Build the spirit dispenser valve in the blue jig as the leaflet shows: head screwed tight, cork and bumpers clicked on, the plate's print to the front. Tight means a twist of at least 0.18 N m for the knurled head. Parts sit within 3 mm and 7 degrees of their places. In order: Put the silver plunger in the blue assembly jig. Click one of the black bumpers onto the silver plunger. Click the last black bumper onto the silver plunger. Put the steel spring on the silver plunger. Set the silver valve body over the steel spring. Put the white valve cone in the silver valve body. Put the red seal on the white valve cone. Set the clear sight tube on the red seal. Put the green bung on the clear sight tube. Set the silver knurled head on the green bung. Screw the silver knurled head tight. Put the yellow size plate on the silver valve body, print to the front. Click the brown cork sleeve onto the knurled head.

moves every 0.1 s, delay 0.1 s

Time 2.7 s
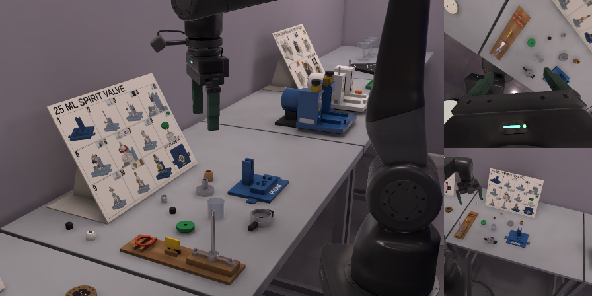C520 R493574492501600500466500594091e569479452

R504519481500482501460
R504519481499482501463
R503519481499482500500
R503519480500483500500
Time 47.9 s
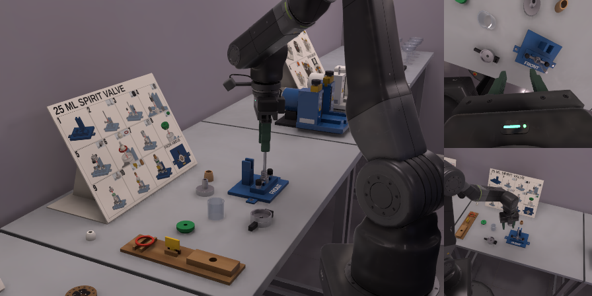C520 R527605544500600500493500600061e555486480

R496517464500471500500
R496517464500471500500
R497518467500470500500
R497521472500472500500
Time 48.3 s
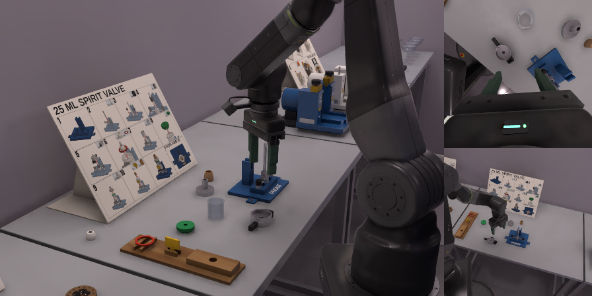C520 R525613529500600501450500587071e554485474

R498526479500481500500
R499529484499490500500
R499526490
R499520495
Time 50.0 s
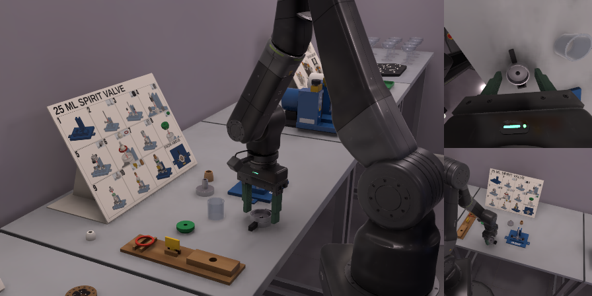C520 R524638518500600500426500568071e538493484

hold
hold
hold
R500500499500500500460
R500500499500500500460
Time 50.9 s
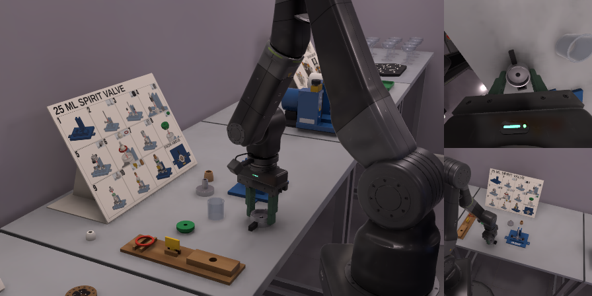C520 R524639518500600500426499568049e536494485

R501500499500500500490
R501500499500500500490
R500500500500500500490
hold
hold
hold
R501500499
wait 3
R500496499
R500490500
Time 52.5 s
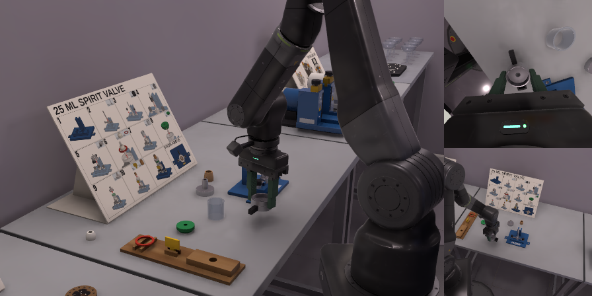C520 R525626522500600500436500576049e547488479

R503473531500531500500
R504475532500532500500
R504475533500532500500
R504475533500532500500
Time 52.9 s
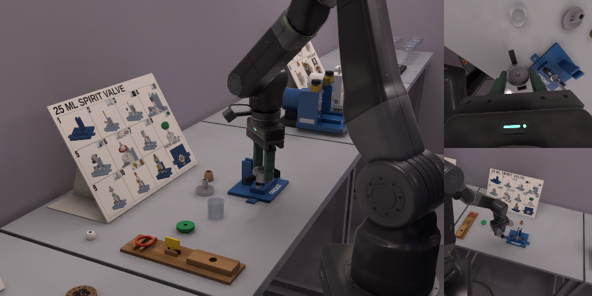C520 R526616534499600500472500596049e551487479

R504475533500531499500
R504476533500531499500
R504475533501532500500
R504476532501531500500
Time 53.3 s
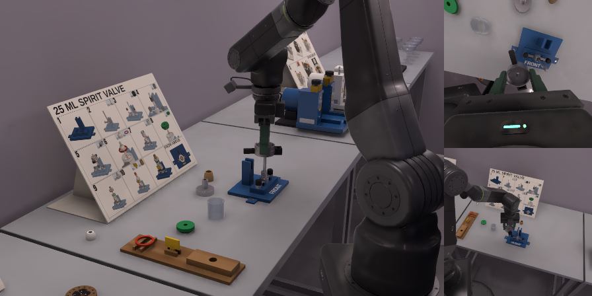C520 R528605549500600500519500598049e554487483

R504480528500529500500
R503487524500525500500
R502497517500517500500
R501506510501509500500
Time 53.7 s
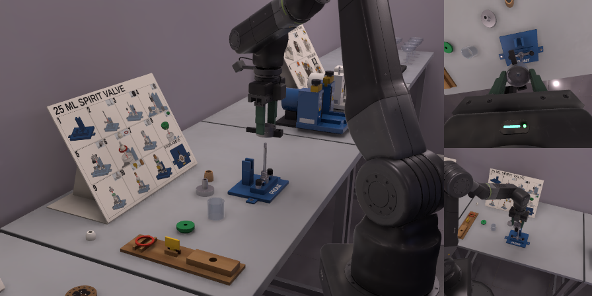C520 R529598562500600500558500581049e555489488

R501511504
R500509501500501500500
R500505500
R500502499
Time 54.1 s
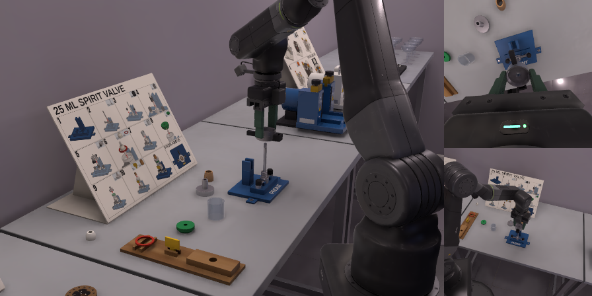C520 R529602563500600500561500579049e553490491

hold
hold
hold
R500503499
R500506499
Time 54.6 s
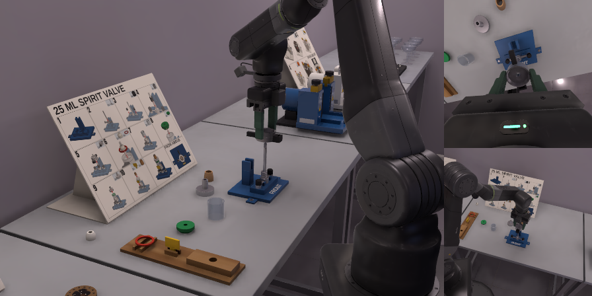C520 R529603563500600500561500579049e553490491

R500509500
R501510499
R501515499
R500521499
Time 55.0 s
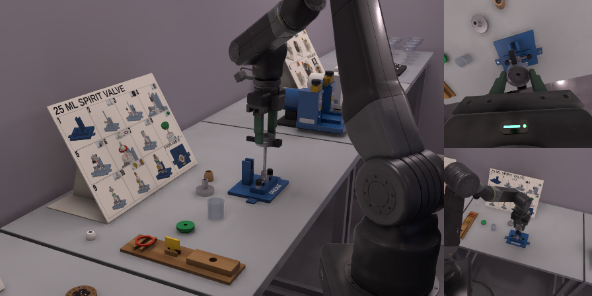C520 R530607563500600500561500579049e552492494

R500524499
R500522499
R500516499
R500511499
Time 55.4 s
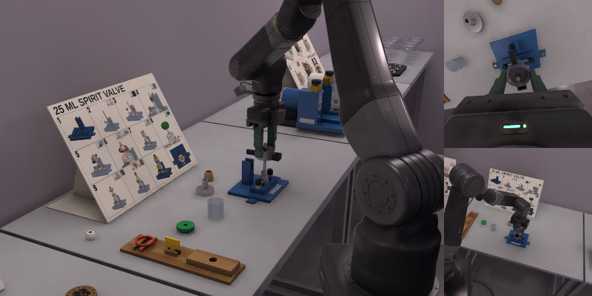C520 R529617563500600500561500579049e549495499

R501509499
R501509499
R500509499
R500509499
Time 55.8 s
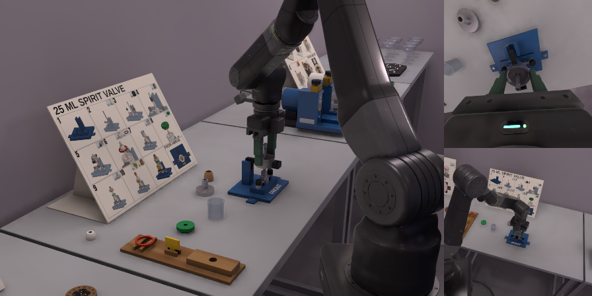C520 R529622563500600500561500579049e547497501

R500507499
R501504499
R501502499
R500500499
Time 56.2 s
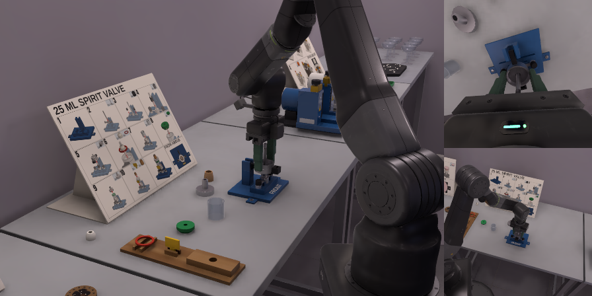C520 R529625563500600500561500579049e547498502

hold
hold
R500500499500500500514
R500500499500500500512
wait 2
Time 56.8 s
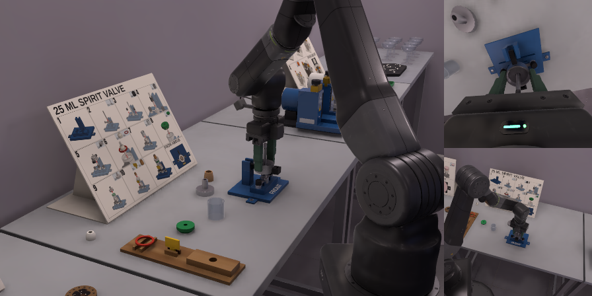C520 R529625563500600500561500579049e546498502

hold
hold
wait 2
R501490499
R501479499
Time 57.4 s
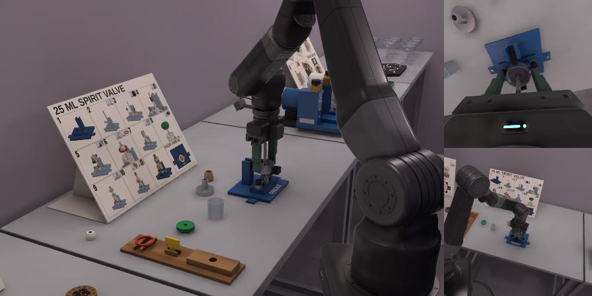C520 R529623563500600500561500579061e547498501

R500466499
R498458498
R490455492
R480460486500501500500
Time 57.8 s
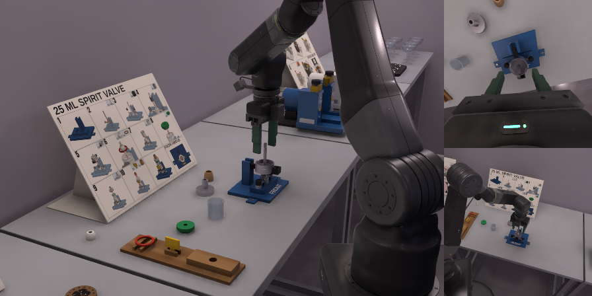C520 R529609563500600500561500579061e550493495

R468477478500502500500
R459495473500502500500
R455507471500502500500
R455511471500502501482
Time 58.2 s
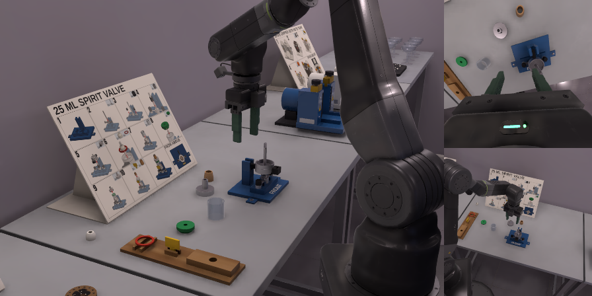C520 R514602553500600500563499578061e549489486

R455512470500502501500
R456511470500502500500
R456511471500503500500
R456511471
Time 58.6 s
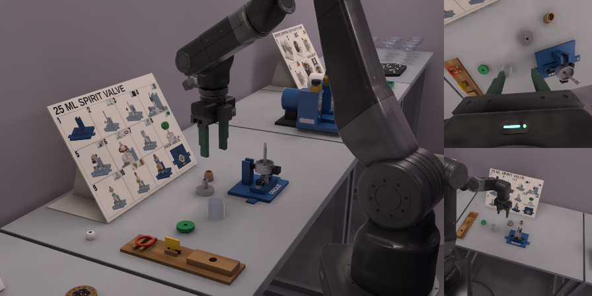C520 R494607541501600501565499576046e540491482

R456512470499502501500
R456511470499502501500
R456511471500502501500
R456511471500502501500
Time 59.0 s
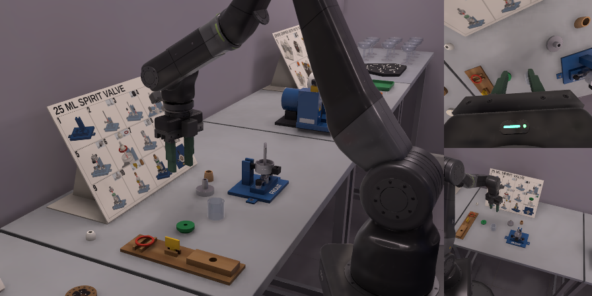C520 R472613527500600500568499573043e526497478

R456511470500503501500
R457511470
R457511471500502500500
R456511471500502500500
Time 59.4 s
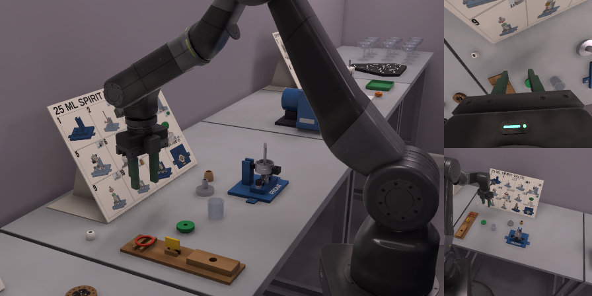C520 R455617516500600501570499571043e517501475

R456511471500502501500
R458511472500502501500
R464514475500502501500
R471517480500502501500
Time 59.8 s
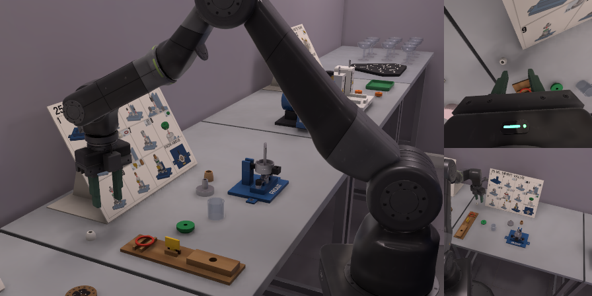C520 R436623504500600501573499569043e505510470

R482519488
R491518494
R497514498
R500509499
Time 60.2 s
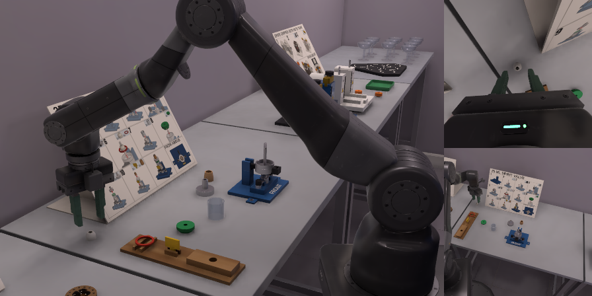C520 R429631500500600501574499568043e497518467

R502505499
R501502499
hold
hold
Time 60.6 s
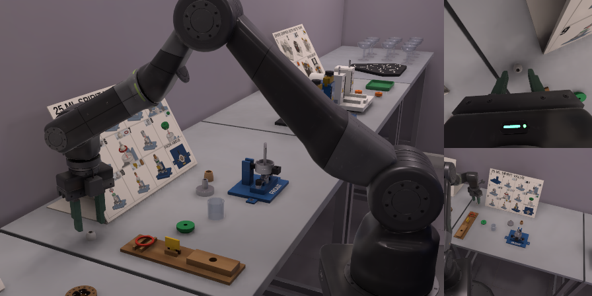C520 R429633500500600501574500568043e496519468

hold
hold
R501499500
R502499501
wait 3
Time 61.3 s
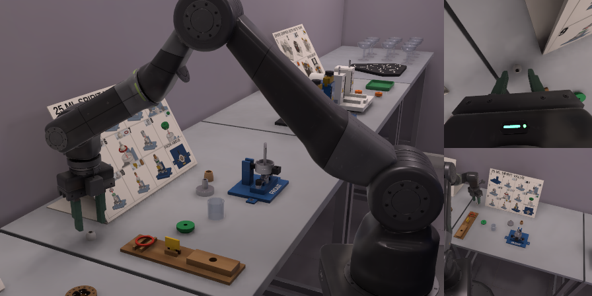C520 R429633500500600501574500568043e496518468

R500506500
R500513500499500500500
R501515500
R501511500
R501506499
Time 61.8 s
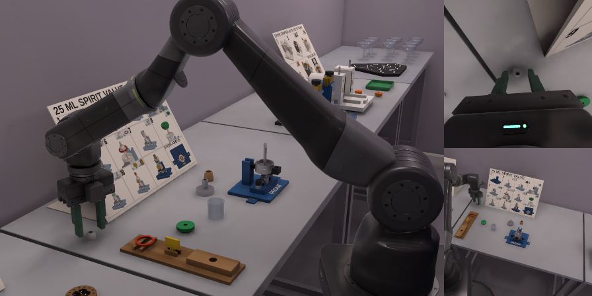C520 R429638500500600500574500568043e494522469

hold
hold
R501499500500500500460
R501499500500500500460
R501499500500500500460
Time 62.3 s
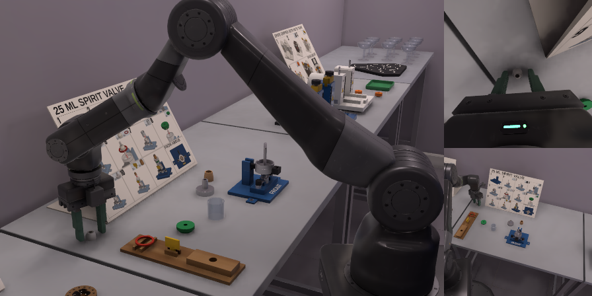C520 R429639500500600500574500568043e494522469

hold
R501499499501500500468
hold
hold
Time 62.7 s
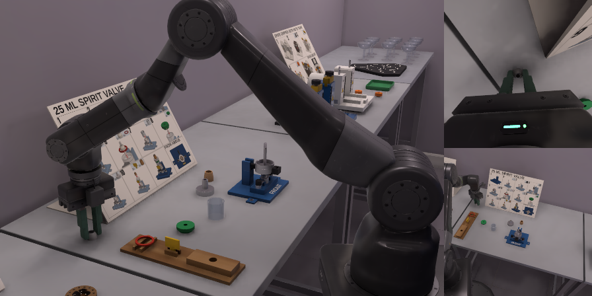C520 R429639500500600500574500568020e494522469

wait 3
R501495500
R502490501
R512482507500499500500
R524476514500497500500
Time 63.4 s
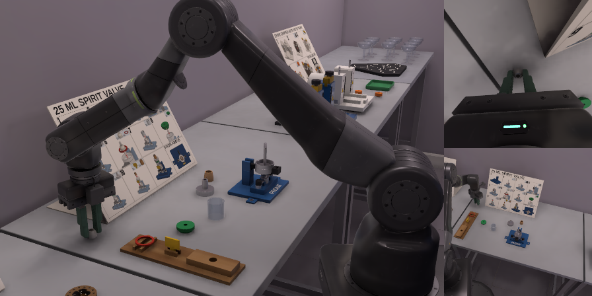C520 R429638501500600500574500568020e495521468

R535476521499497500500
R542481526500496500500
R544483528500496500500
R544483527500496500500
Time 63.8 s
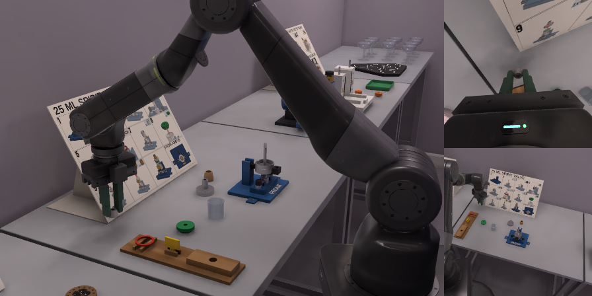C520 R443628509500600500570500571020e505511472

R545483527500496499500
R545483527500495499500
R544483527501495500500
R544483527501496500500
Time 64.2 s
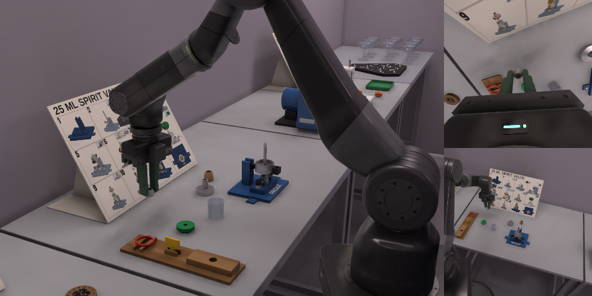C520 R462621521500600499565501576020e517502478

R545483527500496499500
R545483527500496499500
R544483527500496500500
R544483527501496500500
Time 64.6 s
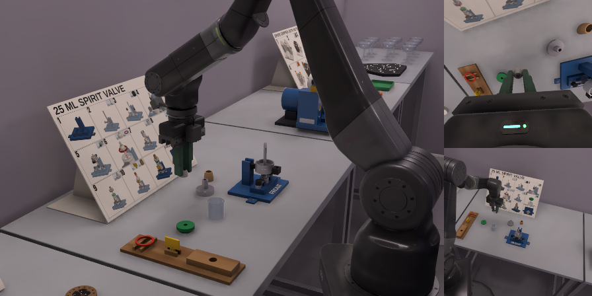C520 R481614533500600500560501580020e530496481

R544483527501495499500
R544483526500495499500
R544483526500496500500
R544483527500496500500
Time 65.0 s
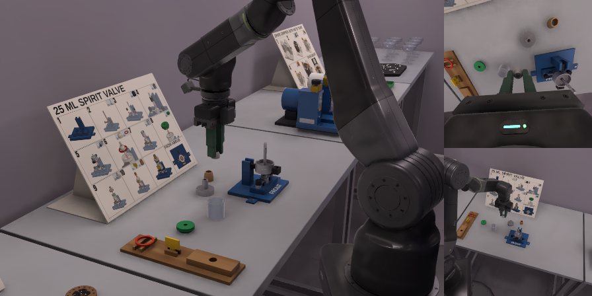C520 R500607545499600500554501584020e541492484

R544482527501496499500
R543483526501496499500
R539487523501496500500
R534492520500496500500
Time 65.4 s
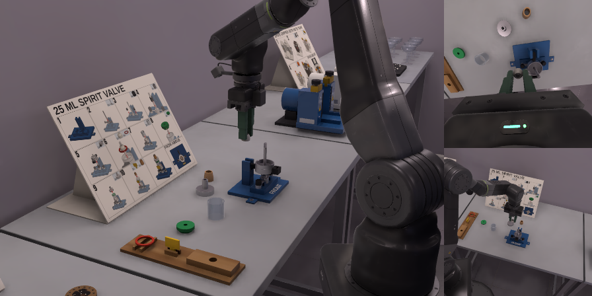C520 R518600557499600500549500587020e550489486

R523502514
R513511508
R505513502
R501509500
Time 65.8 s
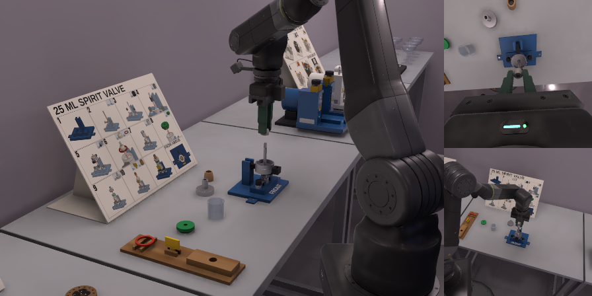C520 R529601563499600500546501589020e554490491

R500505499
R500502499
hold
hold
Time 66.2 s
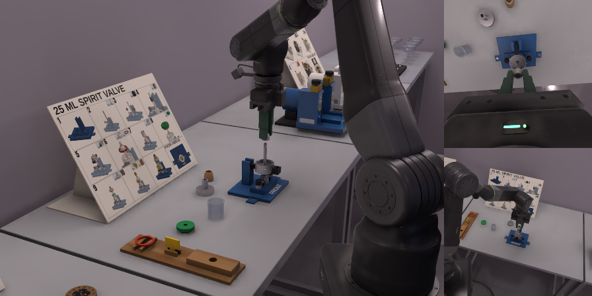C520 R529604563499600500546500589020e553491492

hold
hold
hold
R500500498
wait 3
R500502499
R500506499
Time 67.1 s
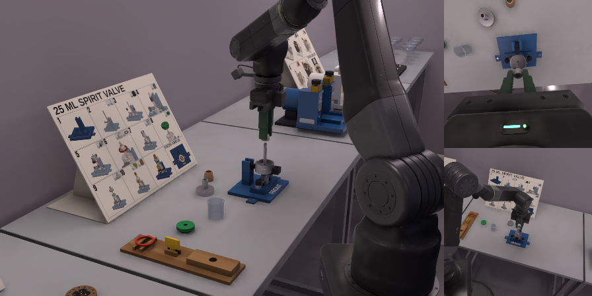C520 R529604563499600500546500589020e553491492

R500509499
R500510499
R500515499
R500521499
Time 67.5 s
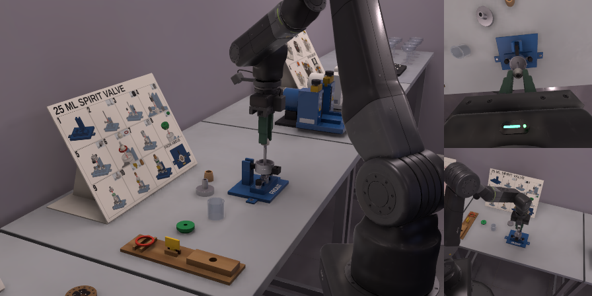C520 R529607563499600500546500589020e552492493

R500523499
R500521499
R500516499
R500511499
